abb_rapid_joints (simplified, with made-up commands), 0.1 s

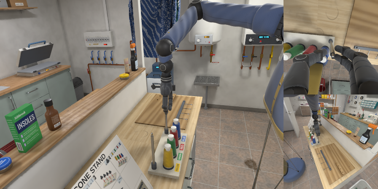R joints 103 41 -119 121 -69 -3 -107, 631 -218 1058, 1 -3 -100, 7 -100 3, 21, tips 0 -22 177, 15 21 178, -15 21 178. Torso joints 892. Base. Camera 376 784 1600, 35 -85 -39, -94 -35 -7
MoveAbsJ [103.4,41.0,-119.1,121.3,-69.3,-2.8,-106.7], v10, fine, tool0;
g_MoveTo 20.7;
Set_thumb [0.0,-22.4,176.5];
Set_index [15.2,21.1,177.7];
Set_middle [-15.2,20.6,177.8];
Set_torso [891.7];
Set_base [0.0,0.0,0.0];

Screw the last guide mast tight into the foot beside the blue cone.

MoveAbsJ [104.6,41.8,-120.7,121.4,-67.2,-2.2,-131.2], v80, fine, tool0;
g_MoveTo 20.8;
Set_thumb [0.0,-22.3,176.6];
Set_index [15.2,21.0,177.8];
Set_middle [-15.2,21.0,177.9];
Set_torso [890.6];
